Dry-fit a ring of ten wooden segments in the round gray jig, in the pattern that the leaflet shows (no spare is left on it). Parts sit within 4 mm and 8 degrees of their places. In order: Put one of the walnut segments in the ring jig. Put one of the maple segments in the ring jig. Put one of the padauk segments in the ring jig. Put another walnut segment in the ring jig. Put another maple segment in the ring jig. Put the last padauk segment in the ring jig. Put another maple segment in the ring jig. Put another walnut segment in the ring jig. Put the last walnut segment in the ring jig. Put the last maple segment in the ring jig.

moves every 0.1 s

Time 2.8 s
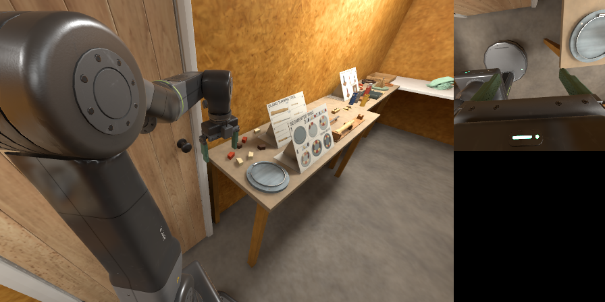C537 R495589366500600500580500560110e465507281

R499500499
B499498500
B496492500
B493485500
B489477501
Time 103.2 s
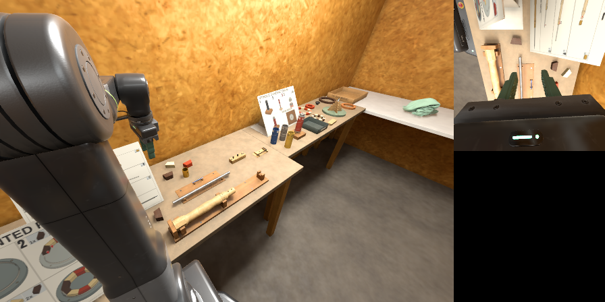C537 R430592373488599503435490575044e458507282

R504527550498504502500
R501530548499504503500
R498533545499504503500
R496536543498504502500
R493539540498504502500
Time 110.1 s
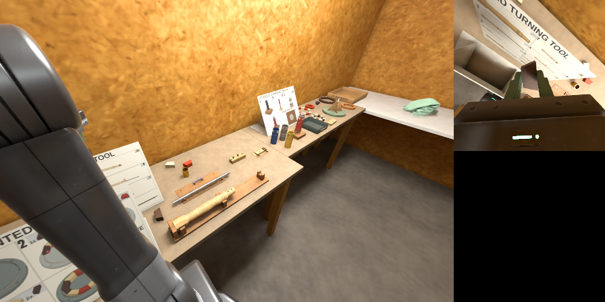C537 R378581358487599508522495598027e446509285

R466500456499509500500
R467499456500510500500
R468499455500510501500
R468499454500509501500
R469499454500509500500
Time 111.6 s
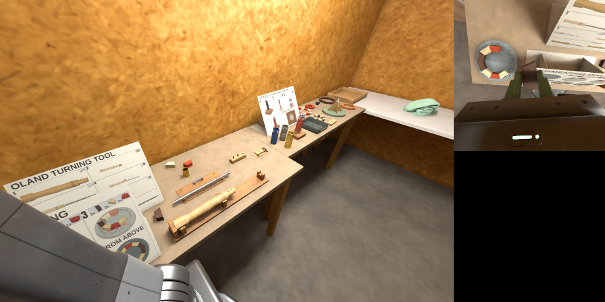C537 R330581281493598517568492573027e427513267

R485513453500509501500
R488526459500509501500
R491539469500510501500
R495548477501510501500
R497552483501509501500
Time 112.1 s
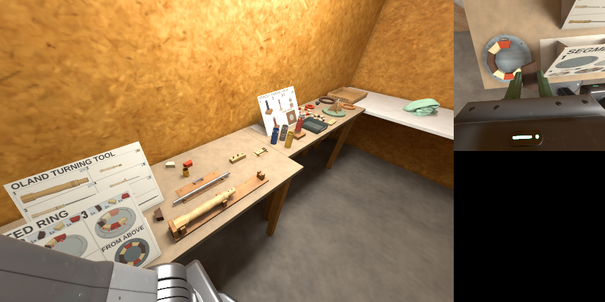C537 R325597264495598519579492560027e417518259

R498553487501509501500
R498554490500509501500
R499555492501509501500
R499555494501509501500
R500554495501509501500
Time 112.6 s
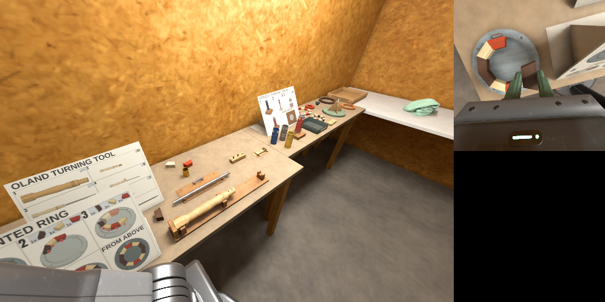C537 R323630258498597522589492544027e405526253

R501550497501508501500
R501544499501507502500
R501533500500506502500
R501522500500504501500
R501511501
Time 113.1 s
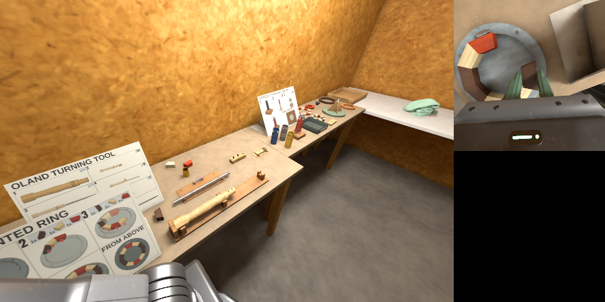C537 R323649257499597524594493534027e396533250

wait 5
R501499501
hold
R501499501
hold
hold
R502505500501500501500
R503512500
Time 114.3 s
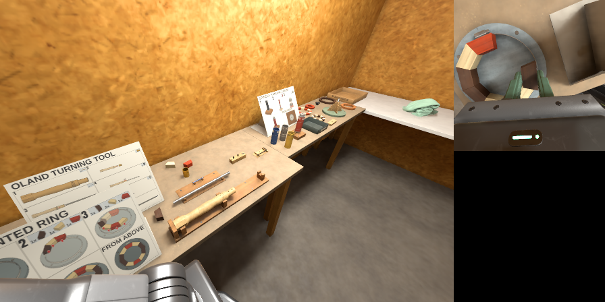C537 R323650258498597524594493534027e395534249

R502517500501501501500
R502519500
R502515500500502500500
R503508500
R503504500500502500500
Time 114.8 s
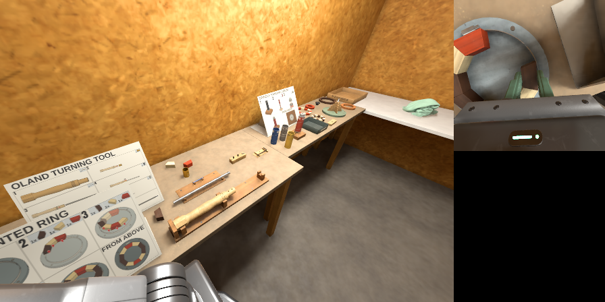C537 R324658258498597525595493532027e392538248

R502502499500502500500
R502501500
R501501500
hold
hold
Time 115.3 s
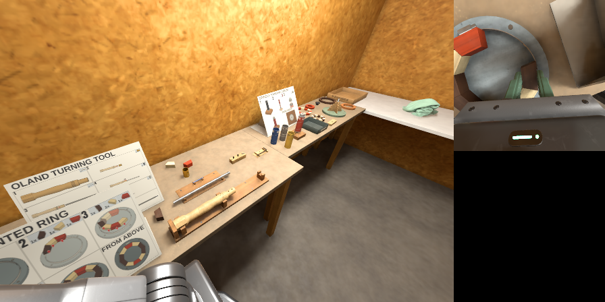C537 R324659257499597525595493530027e391538248

R501500501500500500517
hold
hold
hold
R501499500
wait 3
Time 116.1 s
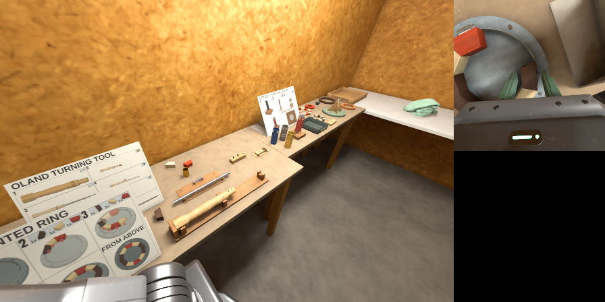C537 R325659257499597525595493530044e391538248

R501486500
R501472500499500500500
R502457500498500500500
R502448501497499499500
R503443502497499499500
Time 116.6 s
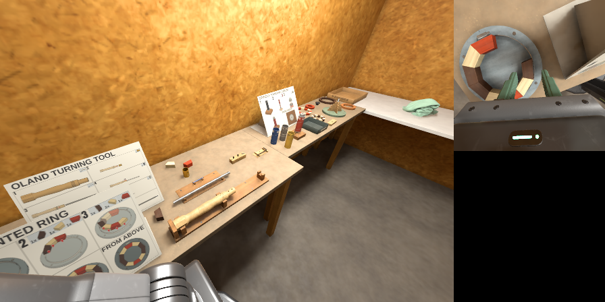C537 R325640257499598522595494531044e399530251

R503443503496499499500
R504444504496499499500
R504444505497499499500
R505444506497499499500
R506444509497499499500
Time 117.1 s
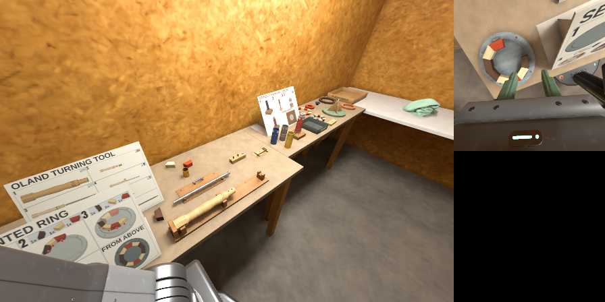C537 R327609260500599516594495534044e412520257

R508445512496499499500
R509447515496499498500
R511449520497499498500
R513455527497499499500
R517470537496498499500
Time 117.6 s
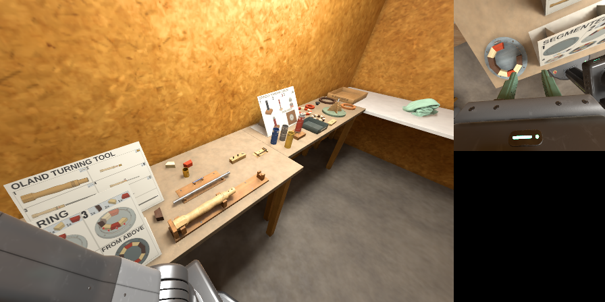C537 R332583271501600509593496536044e423515264

R521487546496498499500
R522496551497499499500
R523499551497499499500
R524500551497499499500
R524499551497499500500
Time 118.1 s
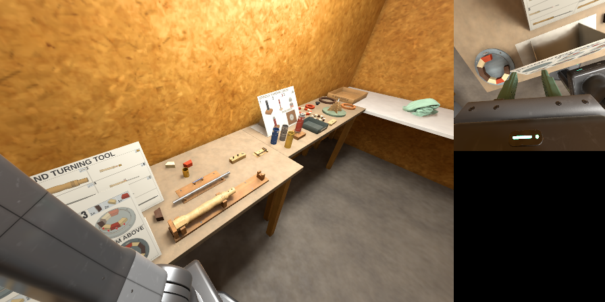C537 R343581295503600503592497538044e432511272

R525500551497499499500
R525499551497499499500
R526500550497499499500
R527500550497499499500
R528499549497499499500
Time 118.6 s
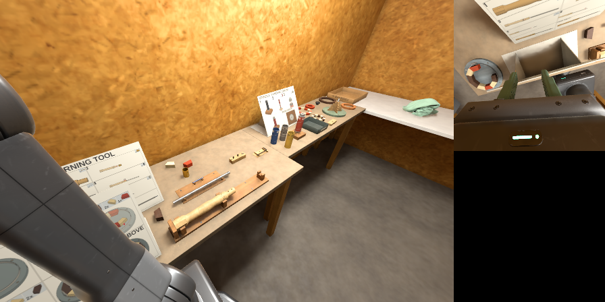C537 R359581324504600495591499541044e436511280

R529499548497499499500
R530500547497498499500
R532500547497498500500
R534499545497499500500
R536499543497499499500
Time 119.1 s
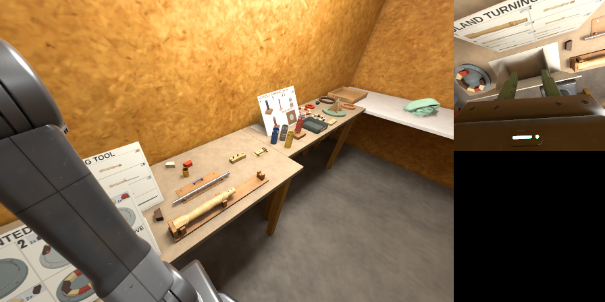C537 R376581349504599488590501543044e437511288

R538499540497499499500
R541499538497499499500
R545499533497499499500
R549500527497499499500
R553501517497499499500
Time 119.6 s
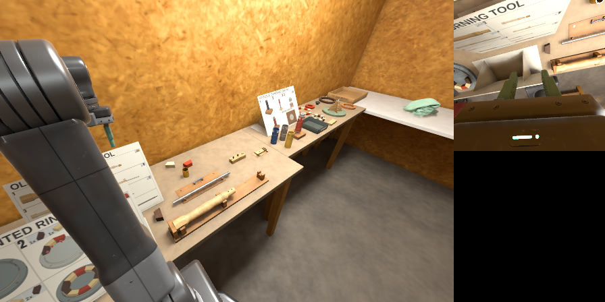C537 R400582366505598482589504545044e441512296

R553506507497498499500
R546520497497498499500
R535536491497499499500
R525547489497499499500
R519552490497499499500
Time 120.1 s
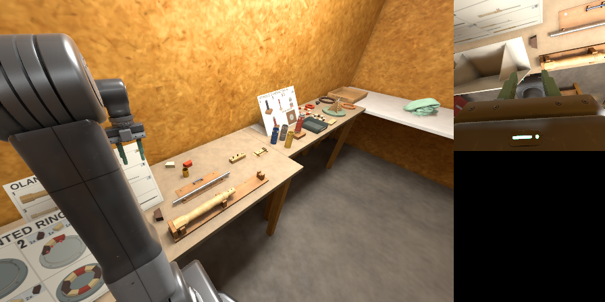C537 R419598364506597476588506547044e447511296

R514554491496499499500
R511554491497499499500
R508554492497498500500
R507554493497498500500
R506555495497499500500
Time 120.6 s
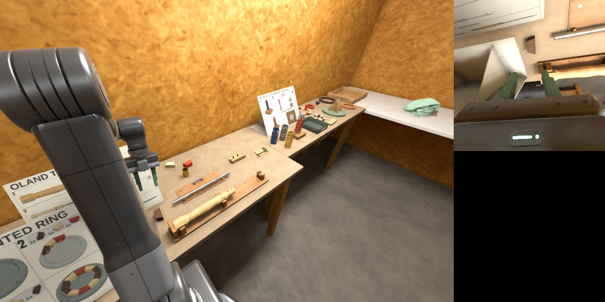C537 R424628360508595469587509549044e442515306

R504554496497499500500
R503550496497499500500
R501544497497499500500
R501534498
R501522499499500500500
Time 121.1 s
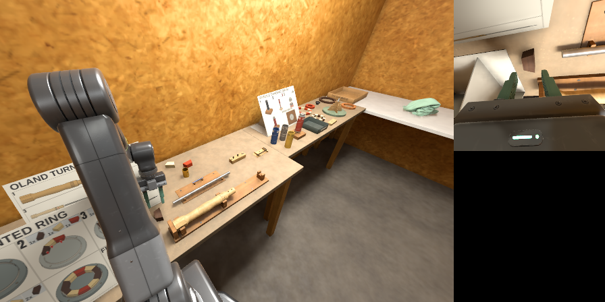C537 R426652359509593464586511549044e434524322

R501510499
R500503499
hold
hold
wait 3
R500499498
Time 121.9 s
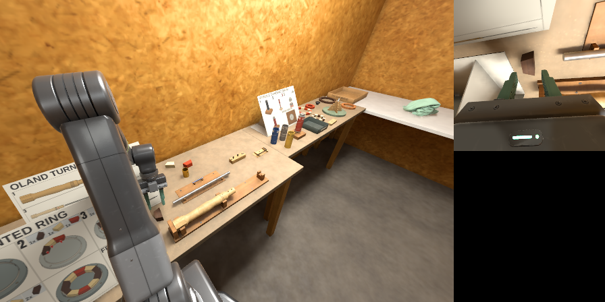C537 R425654359508593464586511549044e433526324

hold
hold
hold
R500515494
R500529489500501499500
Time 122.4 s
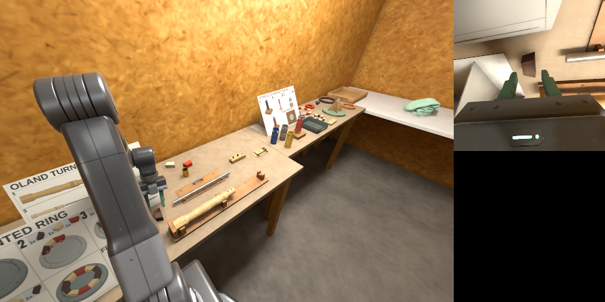C537 R425658357509593464586511549044e432527325

R500526490
R501513494
R501504497
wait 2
R500499499500500500460
R501499499500500500460
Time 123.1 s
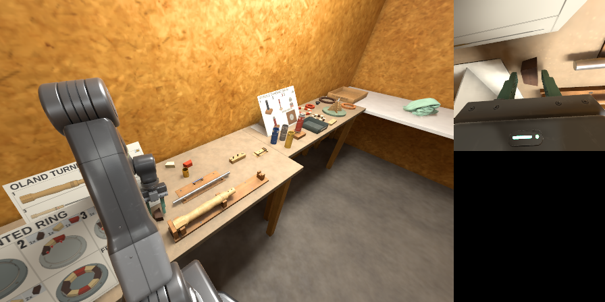C537 R425663355509593464587511548044e429530328

R501500499500500501460
hold
hold
R500499499501500500490
R500499499501500500490
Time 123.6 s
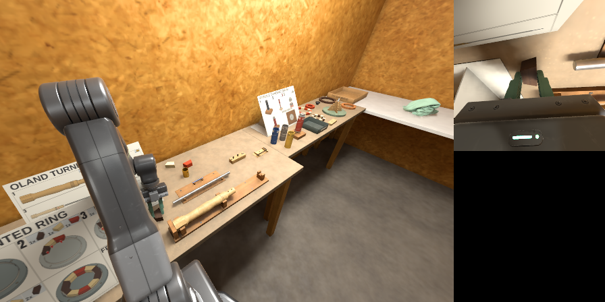C537 R425663355508593464587511548028e430530328

R500499499500500500490
hold
hold
hold
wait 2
R500487500
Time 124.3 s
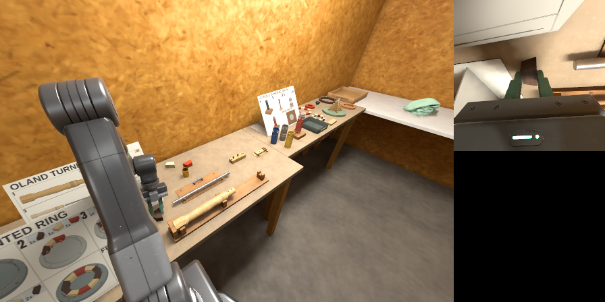C537 R425663355508593464587511548028e430530328

R500473499
R499459498500498499500
R495451498500497499500
R489447497500496500500
R483448495500496500500
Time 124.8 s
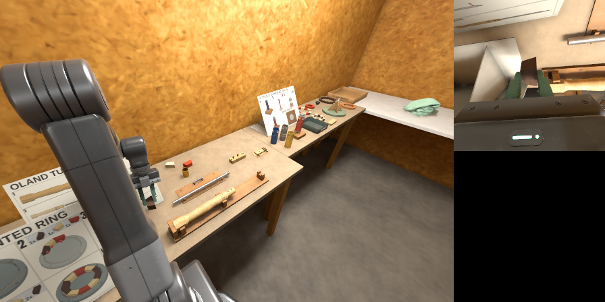C537 R422639354510593465585510552028e436520314

R475454493500496500500
R466461491500496500500
R457475489500496500500
R451488486500496500500
R448496484500496500500
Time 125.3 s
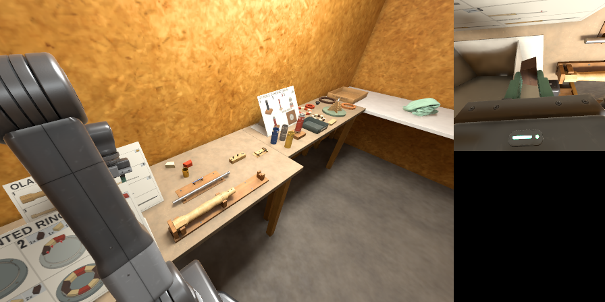C537 R403625350513593467581509558028e433516304

R448499483500497500500
R449500482500497501500
R450500480500496501500
R451500478500496501500
R452500476500497500500
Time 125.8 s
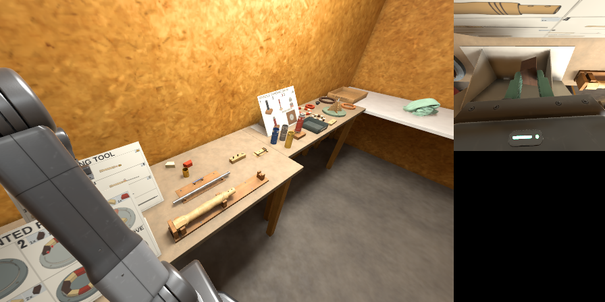C537 R373625339516593468576509564028e420521301

R453499474500497500500
R454499472500496501500
R456499470500496501500
R458500467499497500500
R460500464499497500500
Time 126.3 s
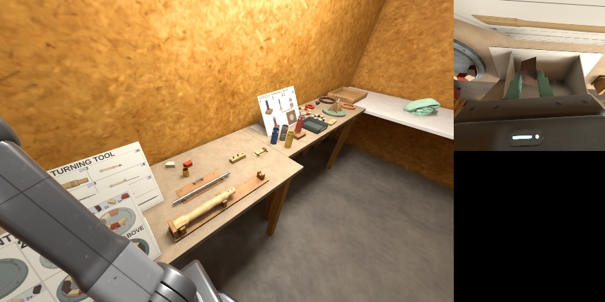C537 R348625324519593469572509569028e407526296

R463499462500496501500
R466499459500496501500
R468499457500496500500
R471500456500496500500
R474499454499497500500
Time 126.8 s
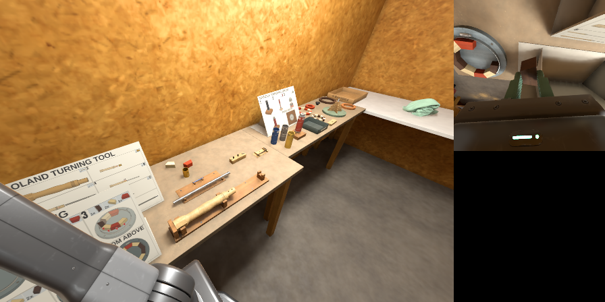C537 R331625304521593471567508574028e397531286

R478499452499497500500
R480500450500496500500
R484504449500496501500
R487510451499497501500
R490522457499497500500
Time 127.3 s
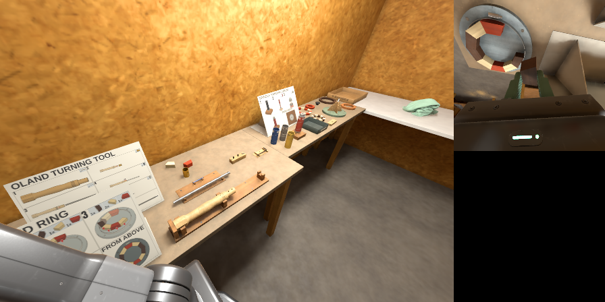C537 R320627278523593472562508578028e390535275

R493534464499496500500
R496540474500496500500
R499538483500497500500
R500530492
R501521497500499500500
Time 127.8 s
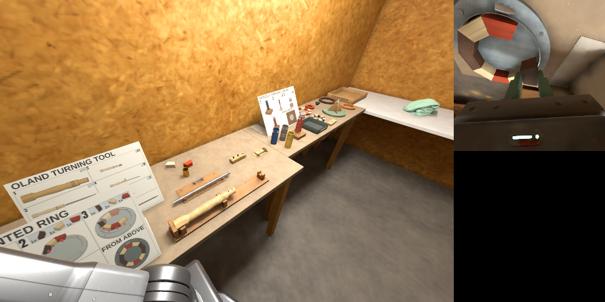C537 R317647265525593473557508582028e382544268

R502510499
R502503500
hold
R501499500
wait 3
R502499500
hold
hold
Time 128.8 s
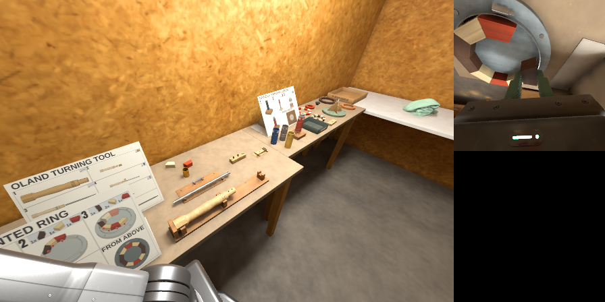C537 R318649265526593473557508582028e381545268

hold
R501505501500499500500
R501512501500498500500
R501518500500499500500
R502519500500501500500
R503514500500502501500
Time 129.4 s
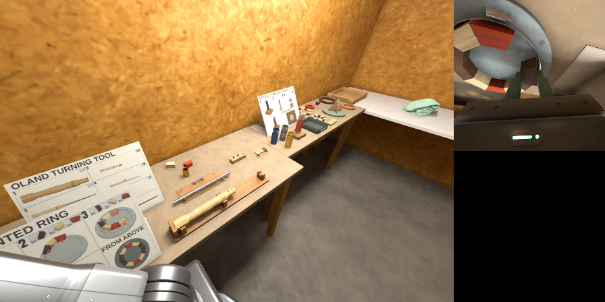C537 R318655265526593474556508583028e378549268

R503508500500502501500
R503503500500502500500
R503502500500502500500
hold
R502500500
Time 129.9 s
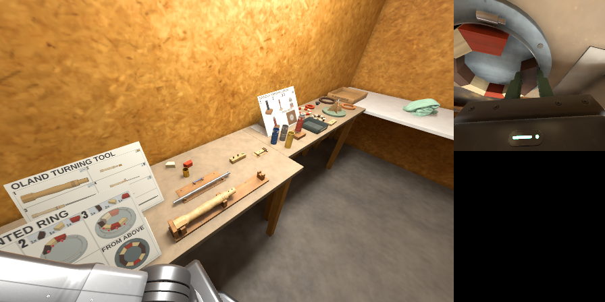C537 R318659265525593473559508581027e378549268

hold
hold
R501500500500500500517
hold
hold
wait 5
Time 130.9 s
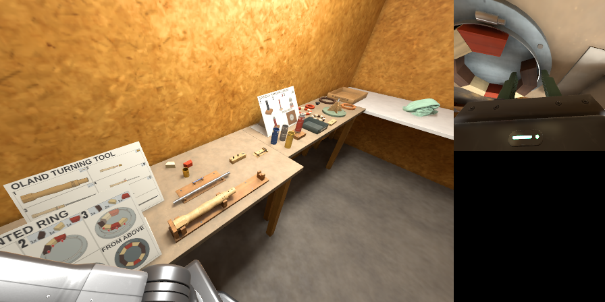C537 R318659265525593472559508581044e378549268

R501486500
R502472500501501500500
R502457501502506500500
R502449502504510499500
R502444503505512499500
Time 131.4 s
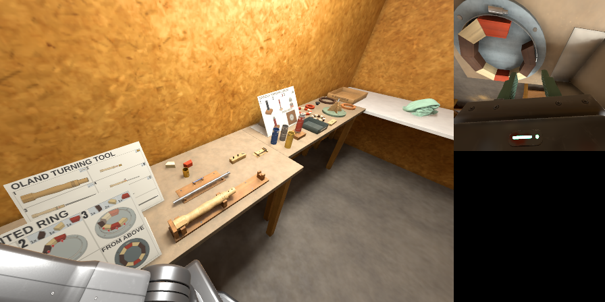C537 R319640266523594474567504574044e385541268

R503444504505513499500
R504444506504513499500
R505445508504513499500
R506445510504513499500
R508446512504513500500
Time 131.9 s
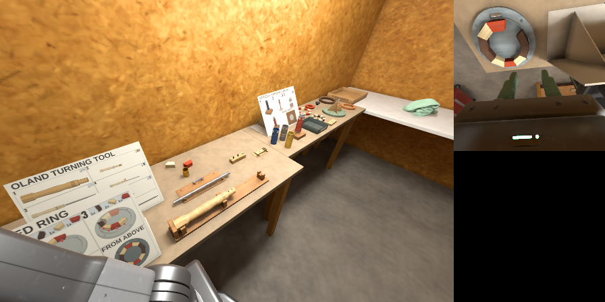C537 R321610270518595477583498556044e397529270

R510448516504512500500
R513451520504512499500
R518461529504513499500
R523474538504513499500
R527487544503513500500
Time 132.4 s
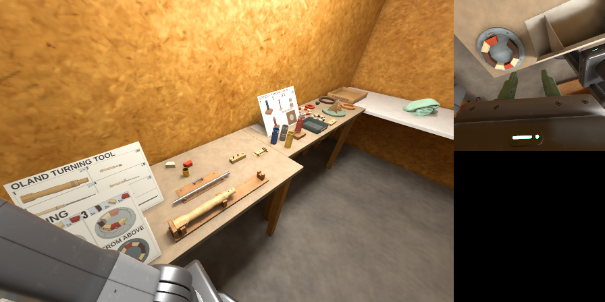C537 R328591283514597479593494537044e410521274

R528496547503513500500
R529499548503513500500
R529499548504513500500
R529499548504513500500
R529500548503513500500
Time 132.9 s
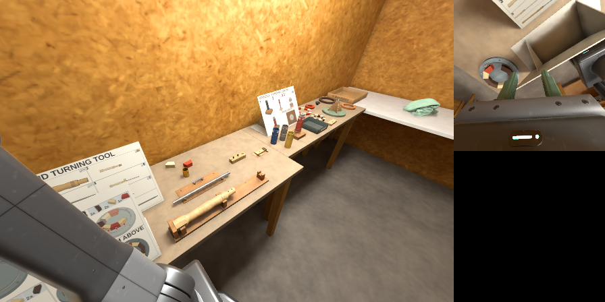C537 R345590311509598482599493510044e422516281

R529500548503513500500
R529499548503513500500
R529499548503513500500
R529499548503513500500
R529499548503513501500
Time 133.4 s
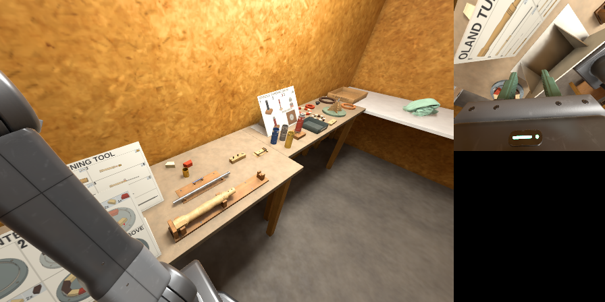C537 R360590336504599485599493485044e429514288

R529500547503513501500
R530500547503513500500
R529499548502513500500
R528499548502513501500
R529500547502513501500
